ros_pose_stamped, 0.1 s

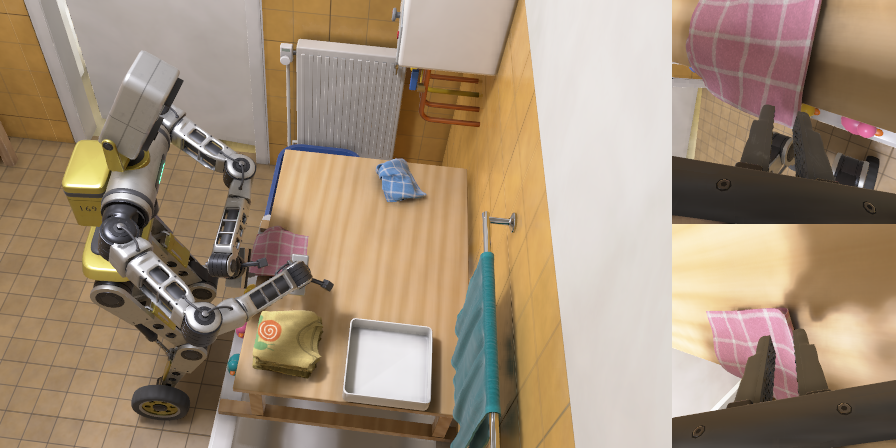R 480 -107 865, -2 57 -82, -7 -82 -56, 18. L 341 -91 861, 27 52 -81, -7 -83 -55, 18. Base. Camera 545 -1208 2484, 2 62 -78, 100 2 4
right_pose: {position: {x: 0.4800, y: -0.1066, z: 0.8654}, orientation: {x: -0.954, y: 0.033, z: 0.021, w: 0.296}}
right_gripper: {position: 0.0180}
left_pose: {position: {x: 0.3415, y: -0.0913, z: 0.8608}, orientation: {x: -0.949, y: 0.074, z: -0.120, w: 0.282}}
left_gripper: {position: 0.0184}
base: {forward: 0.0000, left: 0.0000, turn_left: 0.000}

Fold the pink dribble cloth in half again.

right_pose: {position: {x: 0.4803, y: -0.1096, z: 0.8694}, orientation: {x: -0.955, y: 0.032, z: 0.024, w: 0.295}}
left_pose: {position: {x: 0.3418, y: -0.0907, z: 0.8612}, orientation: {x: -0.949, y: 0.075, z: -0.121, w: 0.282}}
